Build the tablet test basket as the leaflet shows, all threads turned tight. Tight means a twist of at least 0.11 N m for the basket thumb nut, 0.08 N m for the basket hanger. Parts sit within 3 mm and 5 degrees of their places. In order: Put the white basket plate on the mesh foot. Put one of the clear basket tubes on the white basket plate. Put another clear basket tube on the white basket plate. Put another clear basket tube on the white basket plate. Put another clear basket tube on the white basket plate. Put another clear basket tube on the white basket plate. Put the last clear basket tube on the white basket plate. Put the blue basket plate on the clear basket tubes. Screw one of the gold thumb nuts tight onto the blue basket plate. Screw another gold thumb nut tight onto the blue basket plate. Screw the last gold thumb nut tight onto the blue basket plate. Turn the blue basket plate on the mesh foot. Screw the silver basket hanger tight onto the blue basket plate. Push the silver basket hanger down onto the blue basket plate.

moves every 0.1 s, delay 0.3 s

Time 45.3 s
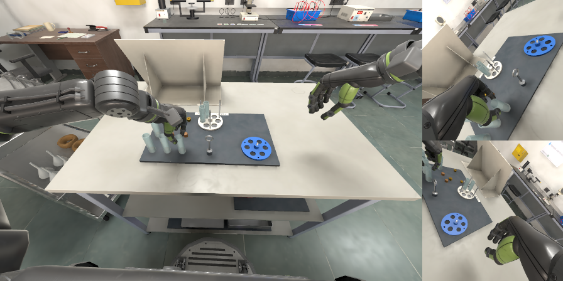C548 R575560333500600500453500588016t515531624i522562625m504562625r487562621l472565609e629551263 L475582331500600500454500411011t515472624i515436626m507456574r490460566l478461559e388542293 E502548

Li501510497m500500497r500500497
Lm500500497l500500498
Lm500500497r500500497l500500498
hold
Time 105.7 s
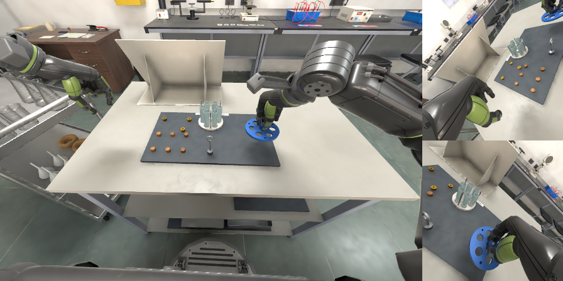C548 R540572336500600495493505600010t515535624i521560625m504561626r487554621l473556609e610550291 L423559339501600500446501416018t515477625i516430625m507457574r490460566l479461559e371542263 E502548

R460499532
R461499532500500501500
R461499532
R461500532501499501500
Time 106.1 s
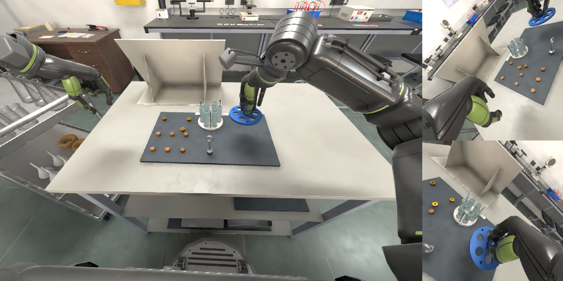C548 R526568348501600494492506600010t515535624i521560625m504561626r487554621l473556609e596546302 L423559339500600500446500416018t515477625i516430625m507457574r490460566l479461559e371542263 E502548

R462501531
R472506524t500512496i500491497
R483510514e480500504
R493507506
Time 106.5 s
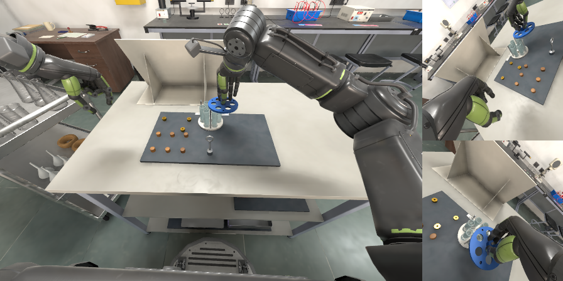C548 R509568362500600494492506599010t515535624i521560625m504561626r487554621l473556609e577544310 L423559339500600500446500416018t515477625i516430625m507457574r490460566l479461559e371542262 E502548

hold
hold
R501499499
hold
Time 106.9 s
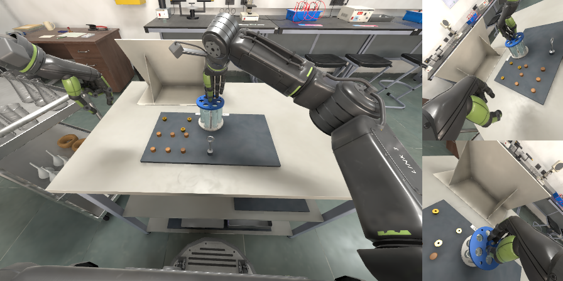C548 R500571369500600495491506599009t515535624i522559625m504561626r487554621l473556609e568544312 L423559339501600500446500416018t515477625i516430625m507457574r490460566l479461559e372542262 E502548

hold
R502499499
hold
R502499499
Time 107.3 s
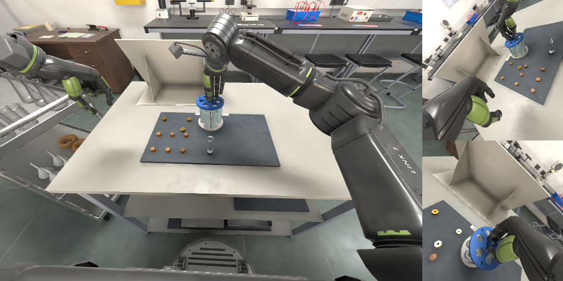C548 R500571369500600495492505600009t515535624i522559625m504561626r487554621l473556609e567544312 L423559339501600500446500416018t515477625i516430625m507457574r490460566l479461559e371542262 E502548

hold
hold
R502501499500501500500t502512496m501493497
R503503499500502500500
R502503499
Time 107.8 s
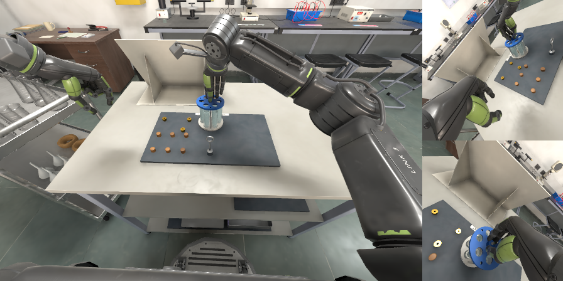C548 R500571370500600495491505600009t515535624i522559625m504561626r487554621l473556609e568544312 L423559339501600500446500416018t515477625i516430625m507457574r490460566l479461559e371542262 E502548

R501502499
hold
R501499498501499500500
R501499498
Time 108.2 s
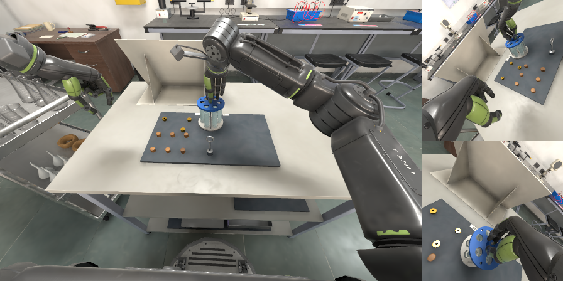C548 R501573370500600495493505600010t515535624i522559625m504561626r487554621l473556609e568545312 L423559339501600500446500416018t515477625i516430625m507457574r490460566l479461559e371542262 E502548

R502499499500501500500
hold
R501499500500501500500
R500501499
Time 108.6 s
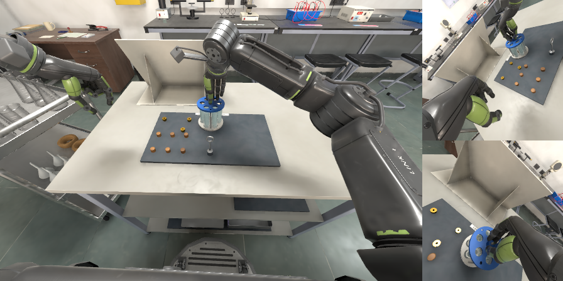C548 R501573369500600495492505600010t515535624i522559625m504561626r487554621l473556609e568545312 L423559339501600500446500416018t515477625i516430625m507457574r490460566l479461559e371542262 E502548

R500502498
hold
hold
hold
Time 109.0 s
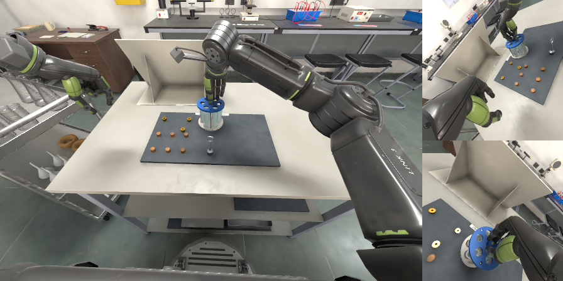C548 R501574370500600495494505600010t515535624i522559625m504561626r487554621l473556609e568546312 L423559339501600500446500416018t515477625i516430625m507457574r490460566l479461559e371542262 E502548

R501502499
R501505499
R501505499
R501504499
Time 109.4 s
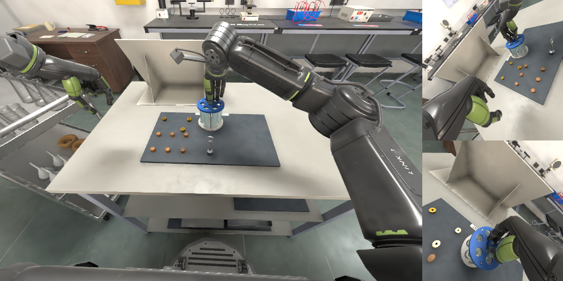C548 R501574370500600495494505600010t515535624i522559625m504561626r487554621l473556609e568546312 L423559339501600500446500416018t515477625i516430625m507457574r490460566l479461559e371542262 E502548

R502503499
hold
R502500499
hold
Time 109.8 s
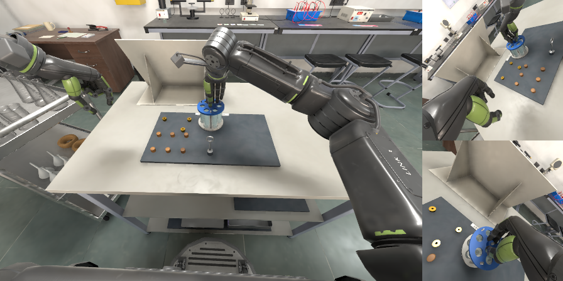C548 R501577370501600495494505600010t515535624i522559625m504560625r487554621l473556609e568547312 L423559339501600500446500416018t515477625i516430625m507457574r490460566l479461559e371542262 E502548

R501501499
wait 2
R500502499
hold
R501502498
hold
R502502499
hold
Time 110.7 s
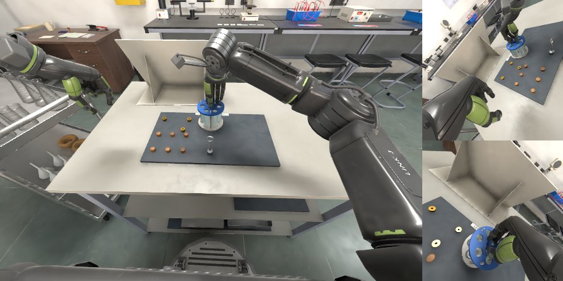C548 R501577370500600496494504600009t515535624i522558625m504560625r487554621l473556609e568548312 L423559339501600500446500416018t515477625i516430625m507457574r490460566l479461559e371542263 E502548

R501502500
hold
R500502499
R500502498
hold
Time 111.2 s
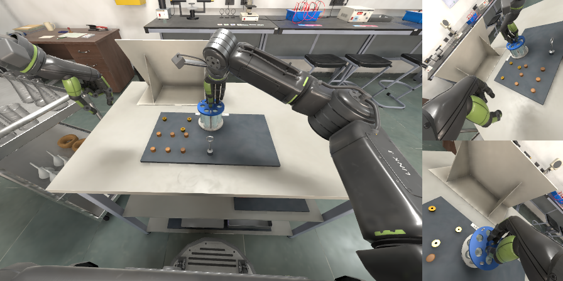C548 R501577370500600495494505600009t515534624i522558625m504560625r487554621l473556609e569548312 L423559339501600500446500416018t515477625i516430625m507457574r490460566l479461559e371542263 E502548

R501502499
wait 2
Lt500501500i500499501m499500501
Lt499508501i501490502m499499511
Lt499521501i501478501m498488532
Lt500530499i504474499m499458547
Lt501527497i505478497m500446538
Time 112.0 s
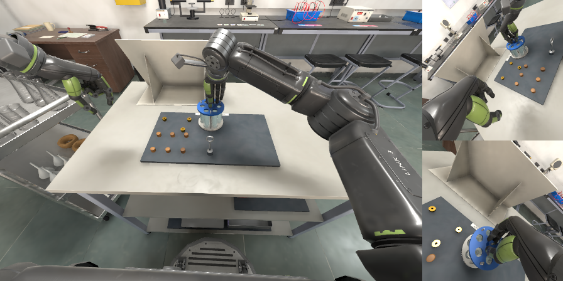C548 R501577370500600496494504600009t515534624i522558625m504560625r487554621l473556609e568548312 L423559339501600500446500416019t515477625i516428626m506457575r490460566l479461559e371542263 E502548

Li507486497m502451517
Li505492498m502473502
Rt503513497i499493498 Lm501488499
hold
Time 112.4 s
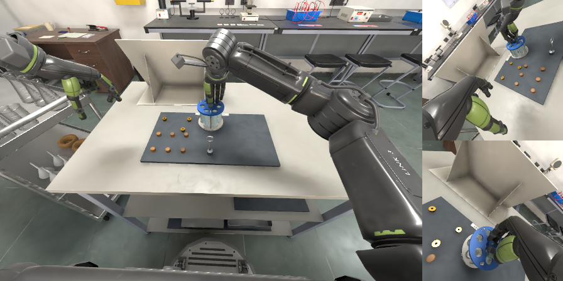C548 R501577370500600496494504600009t515534624i522558625m504560625r487554621l473556609e568548312 L423559339501600500446500416087t515508624i520400625m505412625r490460566l479461559e371542263 E502548

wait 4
Rt501509497i499496498m500496498
Rt500502500i500499500m500499500
Rt500498500i500502500m500502500r500502500l500502500
Rt500496500i500504500m500504500r500504500l500504500
Rt500493500i500507500m500507500r500509500l500509500
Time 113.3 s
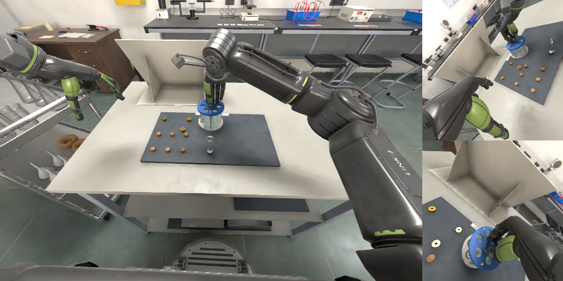C548 R501577370500600496494504600010t516534625i521558625m504560625r487554621l473556609e568548312 L423559339501600500446500416096t515512623i524394624m506393625r490460566l479461559e371542263 E502548

Rt499494499i500508500m500508500r500509500l500508500
Rt499497500i500508501m500507501r500508500l500508500
Ri499507501m500506501l500505500
hold
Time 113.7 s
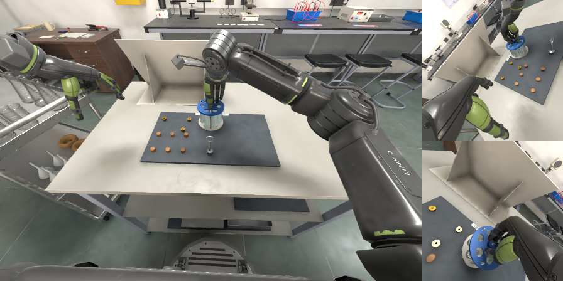C548 R501578370500600495494505600020t516528625i521562625m504564625r487561621l473562609e568548312 L423559339501600500446500416096t515512623i524394624m506393625r490460566l479461559e371542263 E502548

Rt500501500i500505501
R502500499i500504501
R502499499m500501501
R502495499i500503501
R503482500i500502501m500500501
